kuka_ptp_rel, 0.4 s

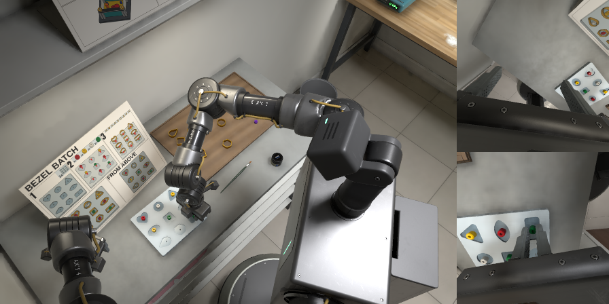R joints 77 12 -112 102 -68 -17 111, 418 -96 29, 0 0 -100, -93 38 0, 13. L joints 100 17 -117 78 -68 14 151, 602 193 191, 0 0 -100, 0 -100 0, 110. Torso joints 865. Base. Camera 223 358 1267, 11 -51 -86, -96 -27 4

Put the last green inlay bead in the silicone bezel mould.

R: PTP_REL {A1 -0.01, A2 0.03, A3 -0.02, A4 0.07, A5 -0.02, A6 -0.01, A7 0.03}
R: GRIP(27.9)
L: PTP_REL {A1 0.04, A2 0.05, A3 0.05, A4 0.18, A5 -0.03, A6 -0.07, A7 0.12}
